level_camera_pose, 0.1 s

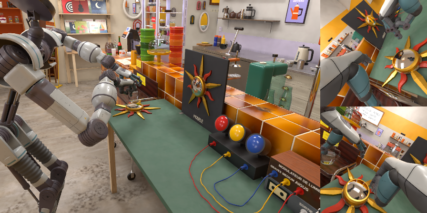R -199 565 1605, 22 93 28, 77 -35 54, 0, tips 30 54 100, 26 60 154, 8 55 93. L -223 560 1808, 29 93 23, -92 21 32, 119, tips 22 26 145, 30 -142 146, 6 -142 147. Base. Camera 707, 1 38 93, 100 -2 0
R450641651522593528577465554000t500500500i500500500m500500500 L444640702529593523408521532119t500500500i500500500m500500500 B500500500

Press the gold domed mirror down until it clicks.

R447636643522594528577466554000t500501501
